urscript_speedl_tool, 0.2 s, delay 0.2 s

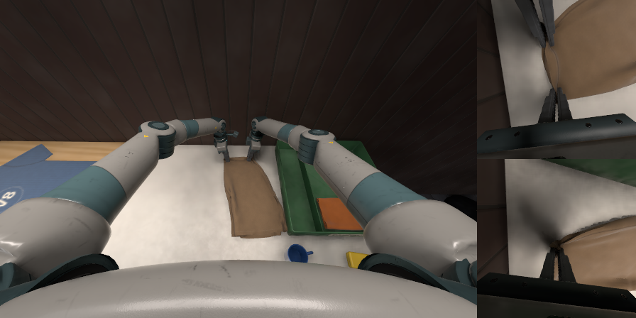R 64 796 569, -17 98 -12, 4 -11 -99, 9. L -66 796 563, 15 98 -11, 2 -11 -99, 6. Base. Head 0 54. Camera 814, 0 82 58, 100 0 0

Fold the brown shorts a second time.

speedl(in_tool([-0.003, 0.005, -0.040, 0.05, 0.00, -0.01]), a=5) # right
rq_move(241) # right
speedl(in_tool([0.006, 0.007, -0.039, 0.02, 0.00, -0.02]), a=5) # left
rq_move(247) # left
set_base([0.000, 0.000, 0.00])
set_head([0.00, 0.00])
